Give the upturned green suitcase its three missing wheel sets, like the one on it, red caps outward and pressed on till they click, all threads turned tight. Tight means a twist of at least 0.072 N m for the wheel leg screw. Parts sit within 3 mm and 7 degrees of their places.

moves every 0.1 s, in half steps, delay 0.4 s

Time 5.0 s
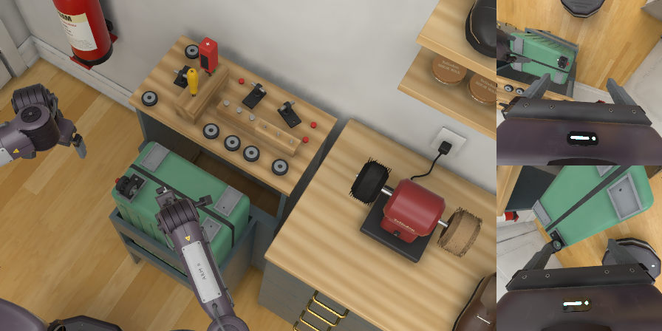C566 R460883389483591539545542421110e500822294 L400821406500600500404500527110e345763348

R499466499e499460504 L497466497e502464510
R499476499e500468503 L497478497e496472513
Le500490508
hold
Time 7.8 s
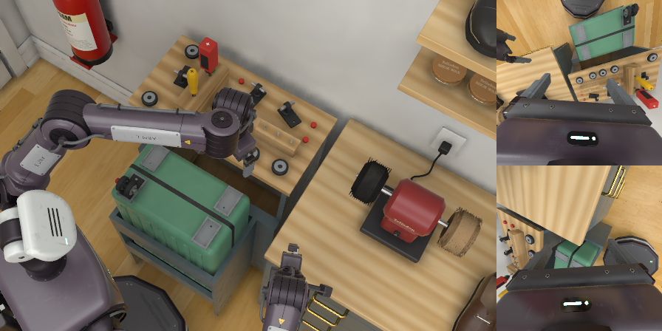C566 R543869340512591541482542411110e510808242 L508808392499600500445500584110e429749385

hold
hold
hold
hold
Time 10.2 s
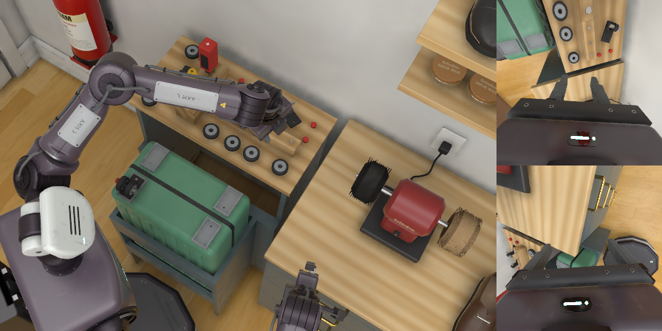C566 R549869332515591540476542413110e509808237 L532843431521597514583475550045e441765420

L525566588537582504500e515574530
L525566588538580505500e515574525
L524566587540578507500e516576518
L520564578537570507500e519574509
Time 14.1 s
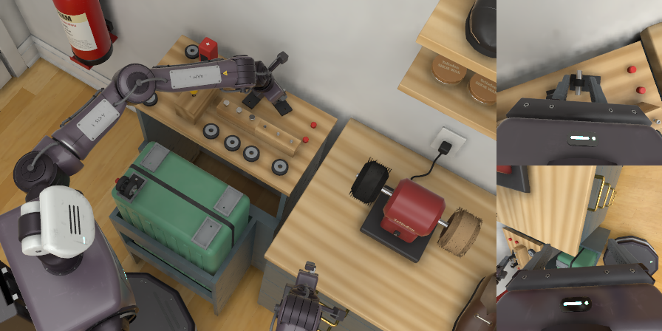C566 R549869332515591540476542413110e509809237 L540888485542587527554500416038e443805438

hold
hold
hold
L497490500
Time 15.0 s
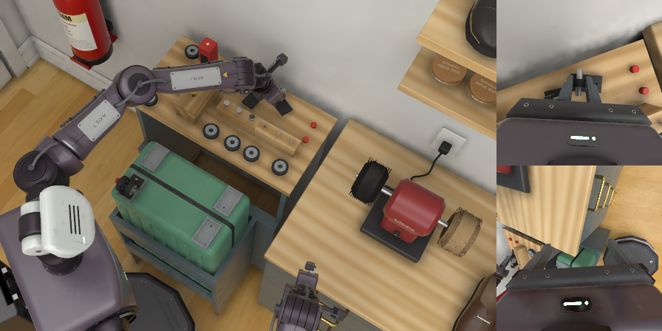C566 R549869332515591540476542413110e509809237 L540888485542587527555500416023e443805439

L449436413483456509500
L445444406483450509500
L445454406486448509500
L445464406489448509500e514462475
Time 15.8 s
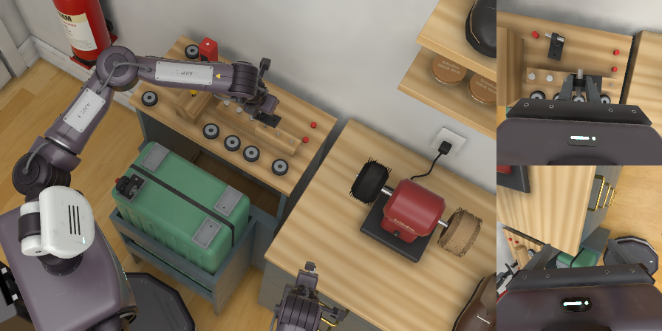C566 R549869332515591540476542413110e509809237 L523864454519594529591494459023e437787439

L442518406500446508500e532466445
L442528406500446508500e536474440
L443538405502446510500e540480436
L443548405505446510500e544486429
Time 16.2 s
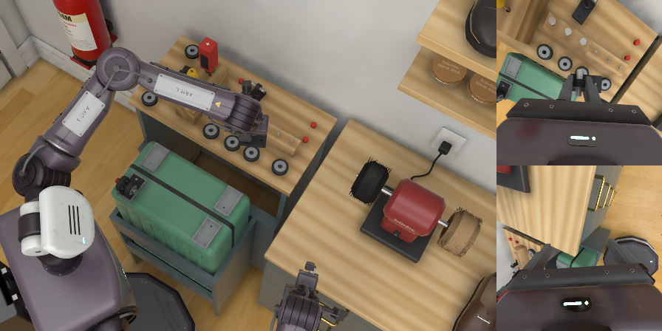C566 R549869332515591540476542413110e509808237 L511863433501596529600499498023e441776430

L444560408509448508500e548506436
L444568408510448507500e550526443
L444580408512450508500e554550449
L445588409514450508500e556572454
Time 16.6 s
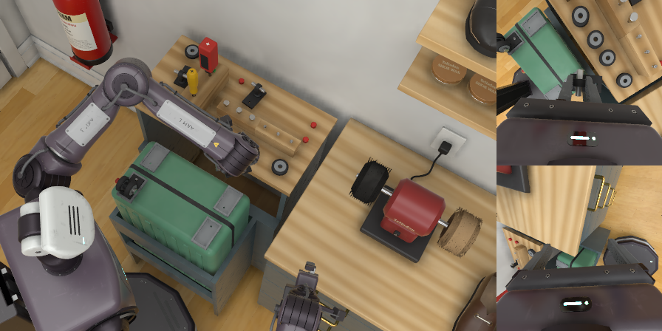C566 R549869332515591540476542413110e509808237 L499871412483595528592505539023e448771417

L451590417514454508500
L457588431513462507500
L470570453509476502500
L480546474506486500500
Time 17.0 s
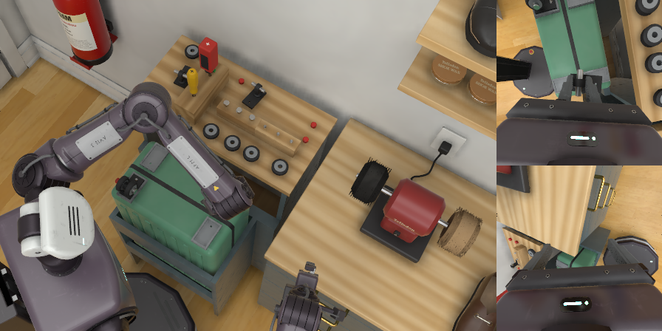C566 R549869332515591540476542413110e509808237 L487888392467590528570504571023e459781406

L490522491
L496508499500498500500
L499502501
hold
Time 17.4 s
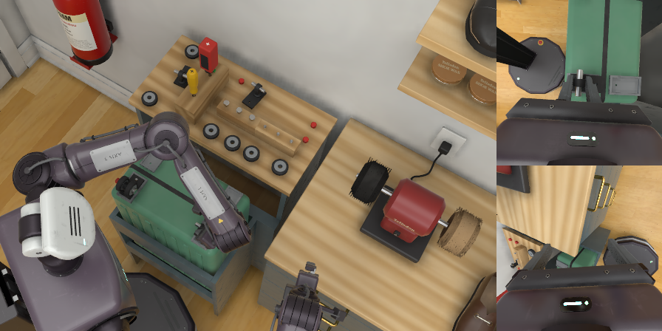C566 R549869332515591540476542413110e509808237 L481904381458587527554500584023e466796400

hold
hold
hold
hold
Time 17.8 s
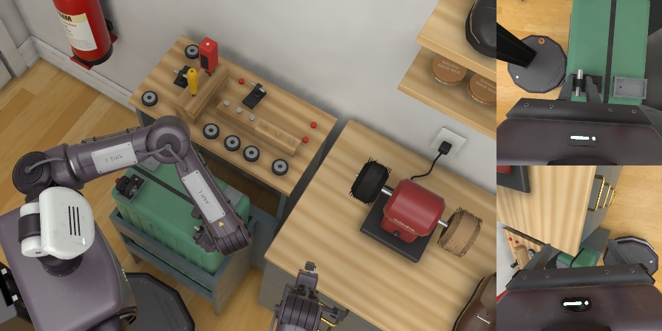C566 R549869332515591540476542413110e509808237 L481905380458587527553500585023e466797399

L497498503
hold
L499498501
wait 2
L499502501500500494500
L499506501501500487500
L500506500502500486500
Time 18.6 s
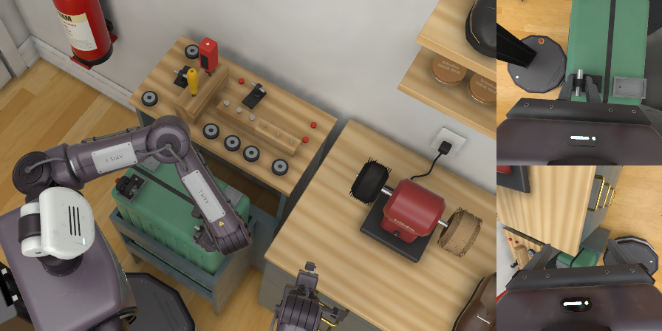C566 R549869332515591540476542413110e509808237 L481905381458587527553500584023e466797399

L500506500501500487500
L500510500
L499514499
L494510500
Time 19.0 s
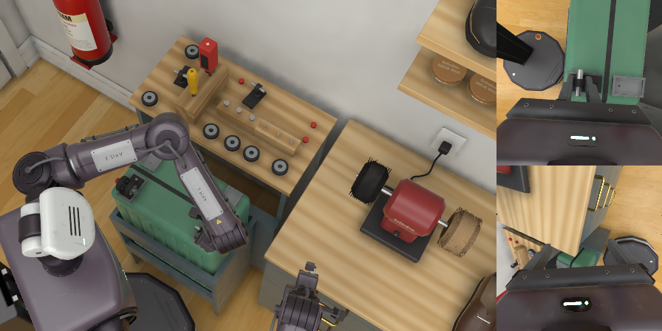C566 R549869332515591540476542413110e509808237 L481906381464589527553496584023e466796402

L490502499
L490500499
L492500500500500503500
L496502502500500508500
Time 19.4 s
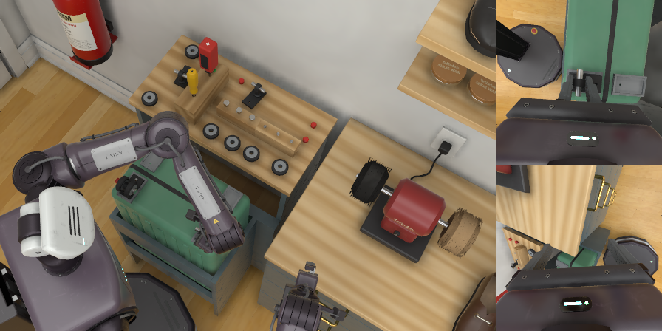C566 R549869332515591540476542413110e509808237 L481909380467590527553494585023e466797403

L500502500501500514500
L500502500500500511500
L500502500500500508500e507506474
L500502500
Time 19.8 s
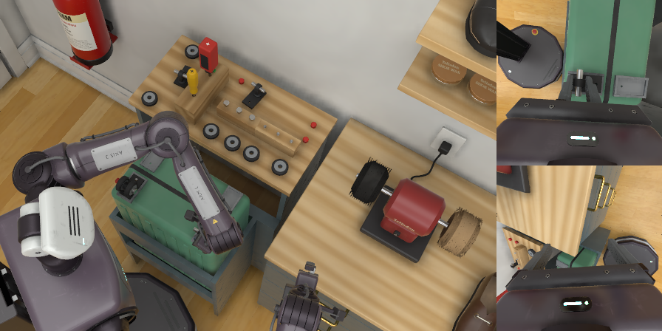C566 R549869332515591540476542413110e509808237 L481909380464589527554496584023e466798402

L501502501
hold
hold
hold
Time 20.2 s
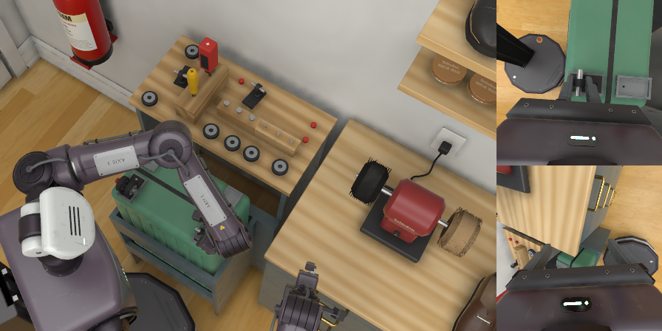C566 R549869332515591540476542413110e509808237 L481909380457586528554499584023e467800397

L499502501500500500514
hold
hold
hold
hold
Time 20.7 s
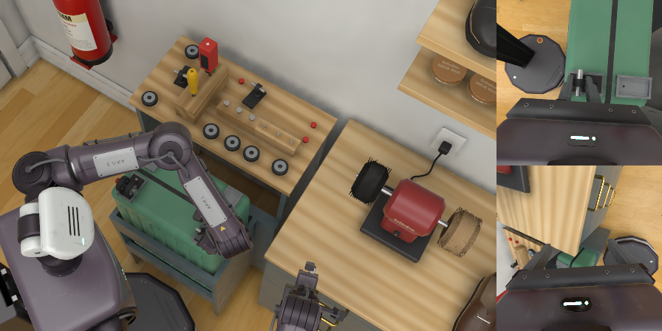C566 R549869332515591540476542413110e509808237 L481909380457586528554500584023e467800397

hold
L497492500
L500486500
L504472501499502499500
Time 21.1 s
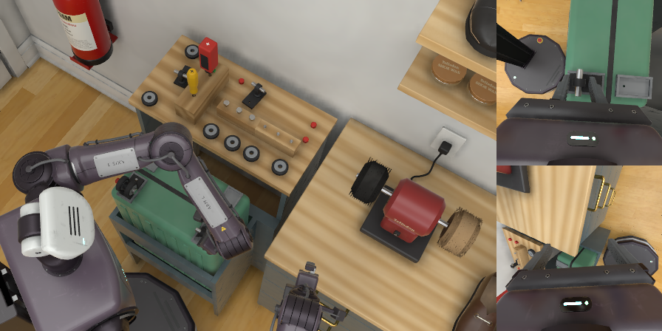C566 R549869332515591540476542413110e509808237 L482910380457586528554500584037e467800397

L509454505499504499500
L517440523494512497530
L522432550489522498500
L527426577486530498500
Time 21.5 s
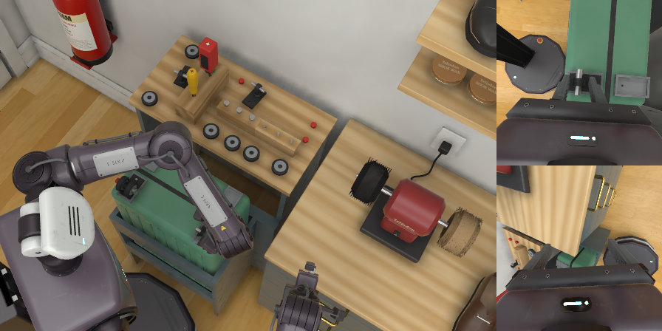C566 R549869332515591540476542413110e509808237 L482907380458586528554500584037e467798397

L531428596483538498500e459428539
R496498510500498497460 L533434606481544497500
R497500524500494494460 L534438607484544496500
R498502550498490490460 L536446606486544495500
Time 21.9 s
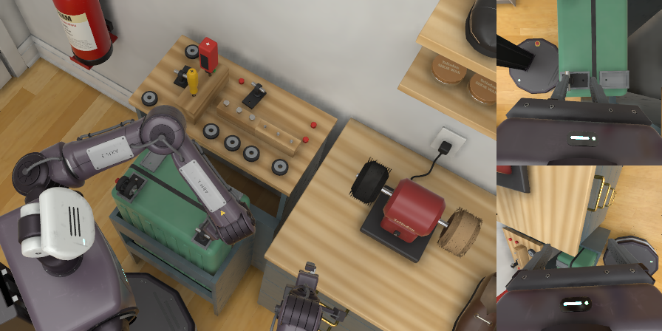C566 R549869332515591540476542413110e509808237 L488892390464589527566504575055e462785404

R499504578498484485500 L536454606487546493500e465478538
R496504602499478477500 L536460609488546495500e468498547
R497504616497476473460 L536468609490546496500e472514551
R495504621496474472460 L534474607491548495500e478522548
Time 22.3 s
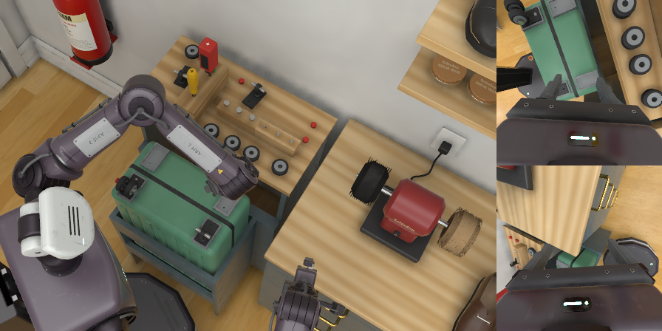C566 R549870338517590540481543412110e512809241 L496879414475594525587510548067e451772413

R497502622496474472460 L534482607493548493500e482526543
R497504619495476473468 L533488606495548493500e489536542
R497504619495476473500 L534494605497548494500e493544537
R497504619495476473500 L534502605497548494500e501554531
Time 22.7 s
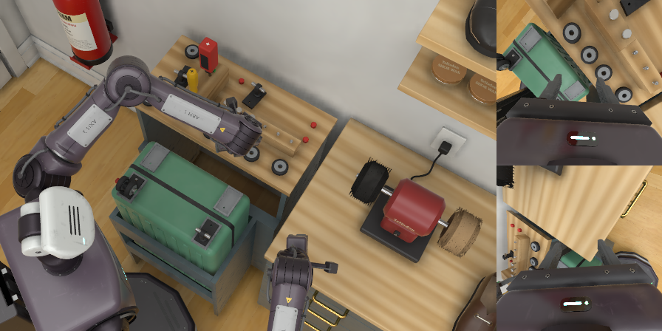C566 R548871363526587542506542409056e521809260 L505872438488596524599509513067e444773424

R498502620496476472500 L536510606498548493500e508560524
R497504619493476472500 L536516603501548493500e518566513
R498504618492476471500 L536522600502548491500e533574500
R498502618492478471500 L531528588504542493500e543578483
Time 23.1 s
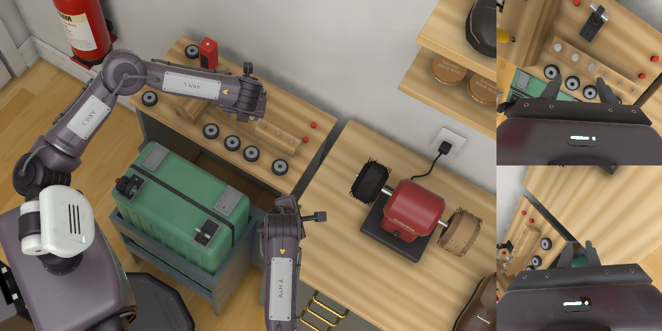C566 R548873389535583544530534411024e524808285 L513870461500598522597505477067e441782433

R498502618492478471500 L524534568503532494500e551578468
R498502612492478473500 L516530542503522494500e544570467
R500506603490480475500 L509518514503512497500e530546476
R499510584493484478500 L501510499501504499500
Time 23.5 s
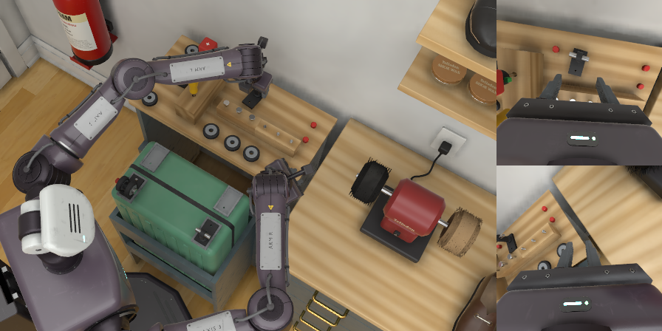C566 R548874416544578545552520417024e519807310 L520876484512597520584501446067e446796434

R498512555498490485500 L498502493501502499500
R500512527500494492500
R500508506 L495498490
R501504496
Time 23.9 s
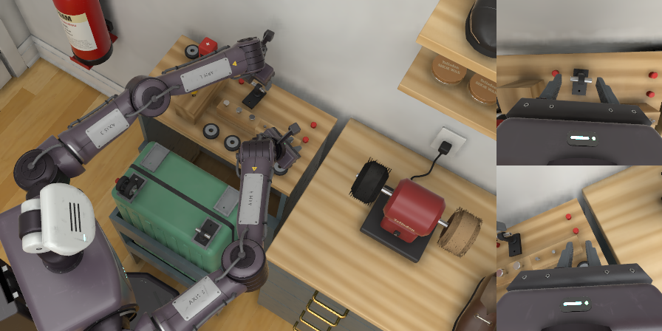C566 R547876440551572547566503425024e505809333 L523881491516597519578500437067e451805430

hold
hold
hold
hold
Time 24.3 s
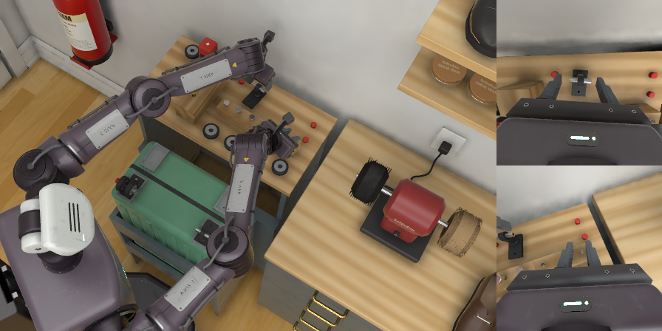C566 R548879444552571548568500427024e501811337 L524881491516597520577500437067e451805430

L493498493
R500498492
hold
R500498492
hold
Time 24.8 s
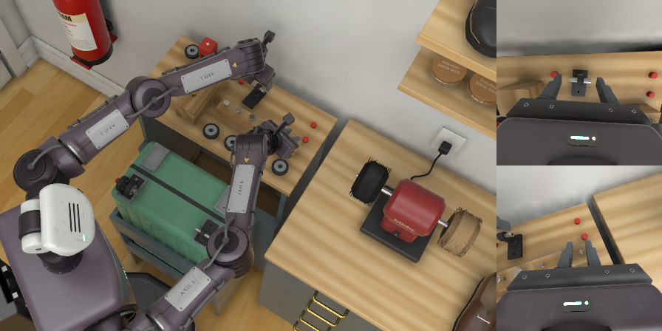C566 R548879444552571548568500427024e501811337 L524881491516597520577500437067e451805430

hold
hold
R497504497 L494500492
R497512494499500499500 L494504489
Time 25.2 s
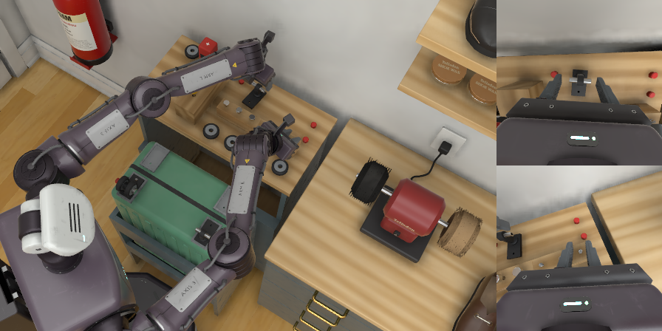C566 R548879443552571548568500426024e502811336 L524881491516597520577500437067e451805430

R497516494 L494516489
R498512496 L493524490
R498506496 L494530492
L493530493
L493520493
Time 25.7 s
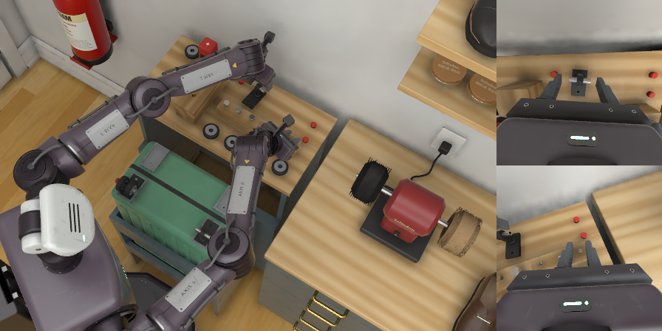C566 R548881443552571548568499427024e501812337 L524882491516597520577500437067e451805431

R498498496500500500476 L493508493500500500460
L494500495501500499460
L495498493501500499460
L493496493
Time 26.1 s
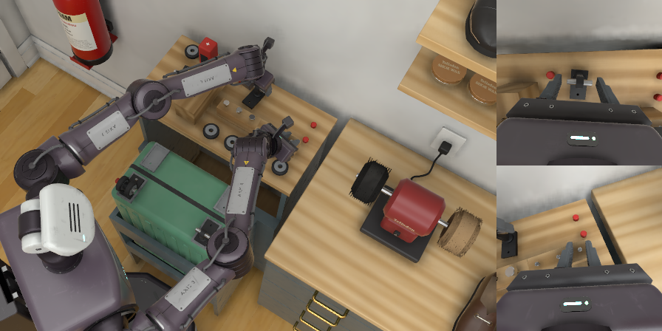C566 R548882443552571548568499426024e501813337 L524889490516597520577500437067e451809431

L493498493500500500460
L493496493500500500490
L493496493500500500490
R497490494 L494488495500500500490
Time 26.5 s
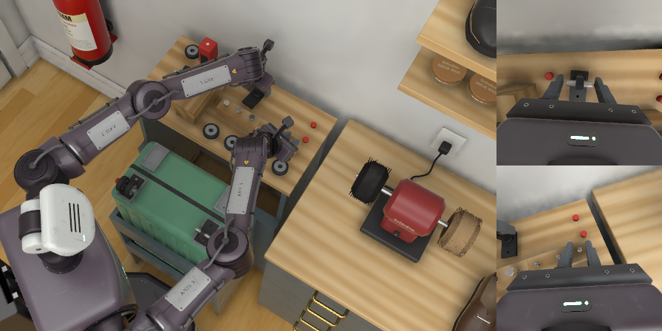C566 R548882443552571548568499427016e501813337 L524890490517597520577500437049e451809431

R495480493 L493478493
R488474484497494503500 L489456482501498501500
R475476471494484503500 L484436467
R453492451490472505500 L479422446500498500500
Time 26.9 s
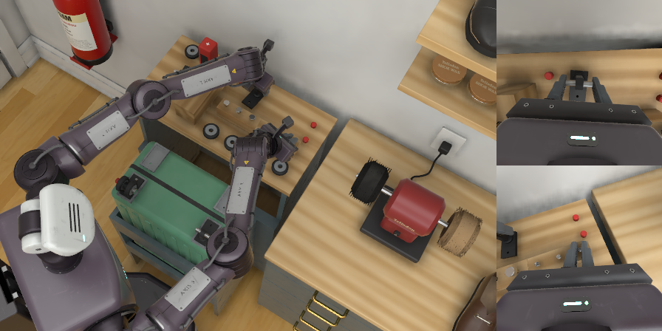C566 R548882443552571548568499427008e501813337 L524890490517597520577500437049e451809431

R433512434488460508500 L476418426
R421526420486450509500 L474424413499496501500
R416534415488444510500 L473440408499496501500
R413538412492442509500e539492416 L476458408499496501500
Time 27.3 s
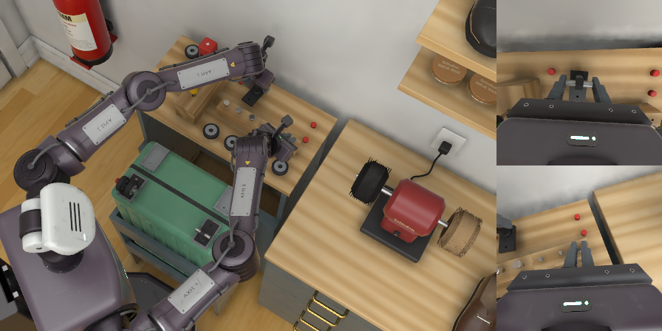C566 R544878440547573550574498433008e508807329 L523879486516596521578500437049e443797437

R411538413496442507500 L475474409499496501500e482476502
R410538415500442506500 L475492409499496501500e487474496
R410536415506440505500 L473510408499496501500e494482495
R411534413510442504500 L473528408499496501500e503498497
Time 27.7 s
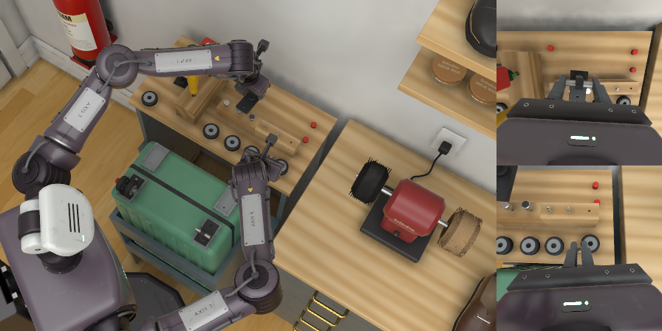C566 R526884422523580556594498465008e519804310 L518864468516596521579500439049e433786441

R414534413513444504500 L475542409500496500500
R420538421514450505500 L476560410500496500500
R432544435516458504500 L476576410499496501500
R453550454511470502500 L476596410499496501500
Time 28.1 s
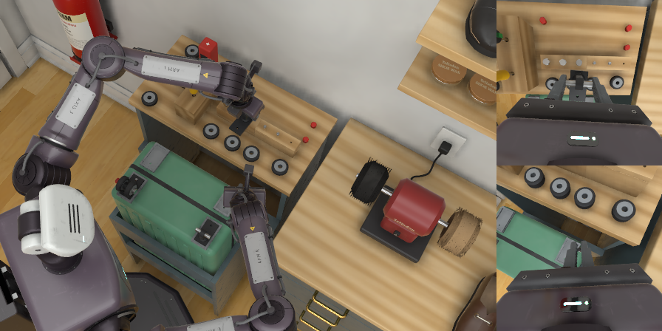C566 R507892404494579561600501508008e524806291 L512864448515597521581500442049e429782442

R475550474507482501500 L476608413
R490540491 L478608426499498499500
R494526497 L480600441499498499500
R499512499 L487572464
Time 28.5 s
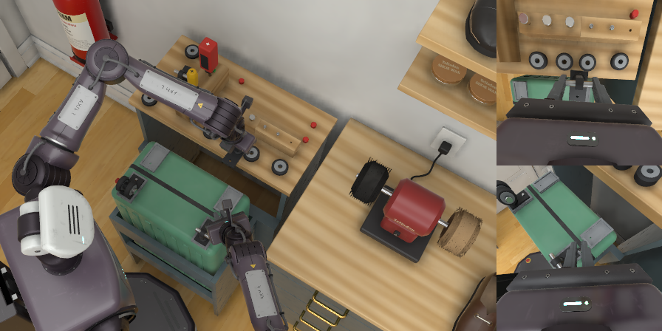C566 R491901388471572563591501542008e524812281 L507878429514597522583501444049e435788441

L493542480500498500500
L495518493
hold
hold
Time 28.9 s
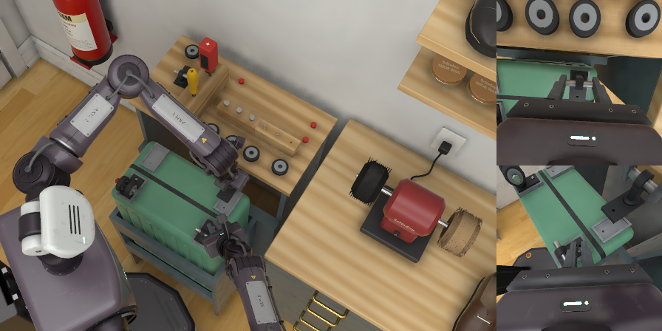C566 R489909386467571563589500546008e524816281 L503902414513597522584500446049e443800438

hold
hold
L499498499
R499500501 L500498497
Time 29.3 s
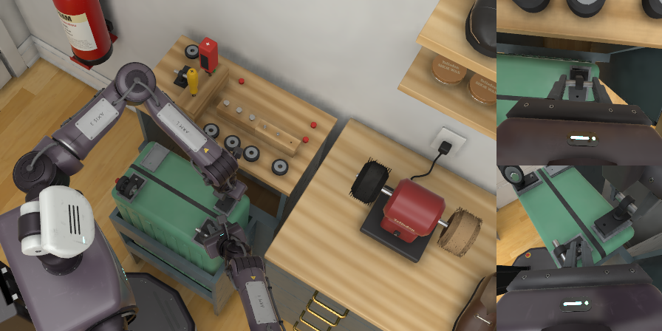C566 R489909386467571563589500546008e524816281 L503905413513597522585500447049e443801438

R497500503
hold
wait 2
R496500504 L500500500502500504500
R495502509 L500504500503500508500
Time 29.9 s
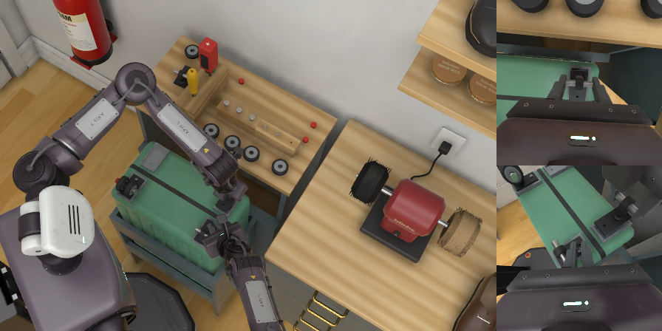C566 R489909386467571563589500546008e524816282 L503905412513597522585500447049e444801437

R491502513 L500506500503500511500
R489504515 L500508500502502510500
R492504512 L499510501
R495504506 L499512501501500501500
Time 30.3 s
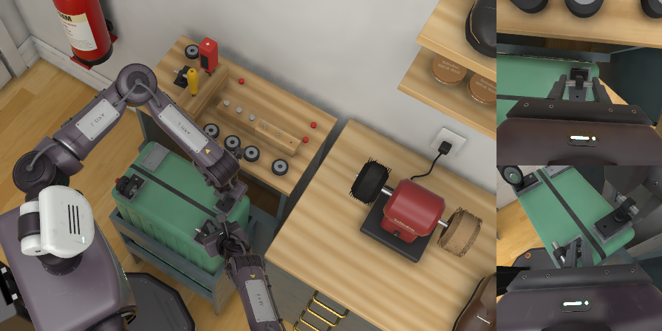C566 R489909387467571563589500546008e524817283 L503906412510597523584504447049e446802436

R496504502 L501508501
R499504499 L506502500
R500506497 L506498500
R499510499 L506498503501500496500
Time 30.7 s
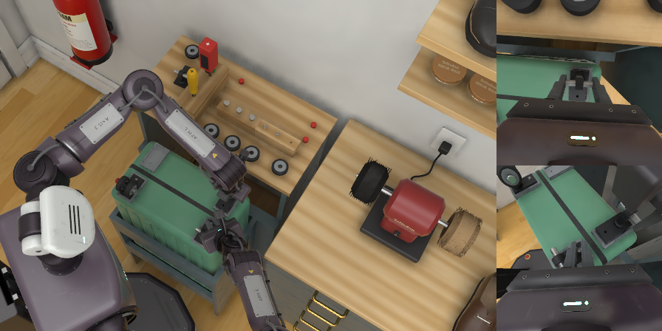C566 R487910390467571563589500546008e524818285 L504908413506597524584508446049e448803433

R497510500 L502502504501500490500
R497508500 L499502504501500484500
R497506500 L497502503501500484500
R497508500 L499502501500500489500
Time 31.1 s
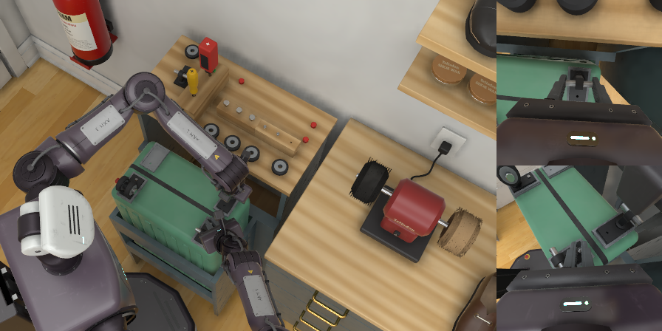C566 R487912390467571563589500546008e524819286 L504909413506597524584508446049e449804433

L499502501
L497500500
L497500500501500499500
hold
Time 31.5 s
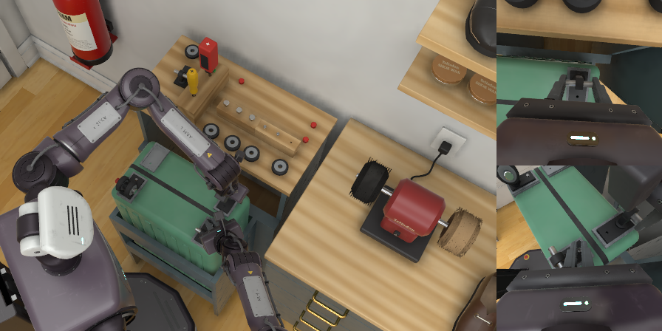C566 R487912390467570563589500546008e524819286 L504910413515596524584500446049e445804436

hold
R497508500500500500512 L497500500500500500514
hold
hold
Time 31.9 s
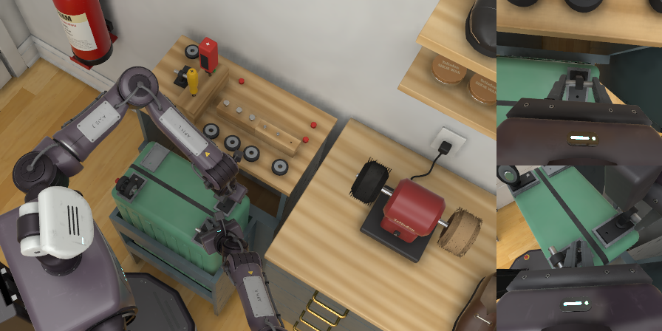C566 R487912390467570563589500546008e524819286 L504910413515596524584500446049e445804437

L499500501
R496502499
hold
L497492497
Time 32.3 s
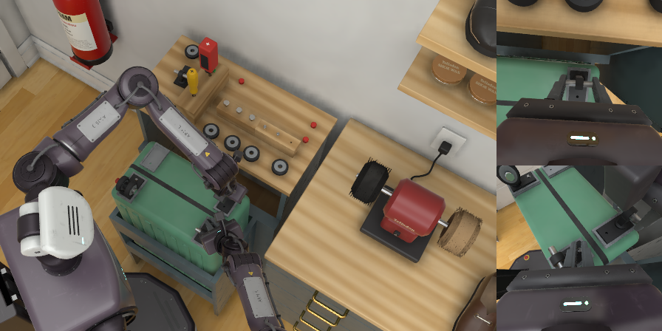C566 R487913390467570563589500546019e524820286 L504910413515596524584500446056e445804437

L497484497
L493470496500502500500
L486454495500504500500
L472440498499512499481
